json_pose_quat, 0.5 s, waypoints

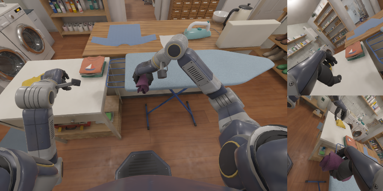R 456 -31 356, 0 0 -100, 33 95 0, 28, tips 15 25 124, 21 68 125, 4 68 125, -13 63 122, -28 66 109. L 484 344 366, 40 14 -91, -85 -31 -42, 40, tips 15 -19 124, 21 -74 125, 4 -75 125, -13 -75 122, -27 -77 109. Base. Camera 104 -6 770, 56 -4 -83, -8 -100 0
{"right": {"position": [0.456, -0.031, 0.356], "rotation": [0.001, -0.166, -0.986, 0.001], "gripper": 0.028, "thumb": [0.015, 0.025, 0.124], "index": [0.021, 0.068, 0.125], "middle": [0.004, 0.068, 0.125], "ring": [-0.013, 0.063, 0.122], "little": [-0.028, 0.066, 0.109]}, "left": {"position": [0.484, 0.344, 0.366], "rotation": [0.176, -0.800, 0.560, -0.124], "gripper": 0.040, "thumb": [0.015, -0.019, 0.124], "index": [0.021, -0.074, 0.125], "middle": [0.004, -0.075, 0.125], "ring": [-0.013, -0.075, 0.122], "little": [-0.027, -0.077, 0.109]}, "base": [0.000, 0.000, 0.000]}

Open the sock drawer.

{"right": {"position": [0.457, -0.030, 0.356], "gripper": 0.027, "thumb": [0.015, 0.026, 0.124], "index": [0.021, 0.067, 0.125], "little": [-0.028, 0.065, 0.109]}, "left": {"index": [0.021, -0.075, 0.126], "little": [-0.027, -0.076, 0.109]}, "base": [-0.005, 0.011, 0.000]}
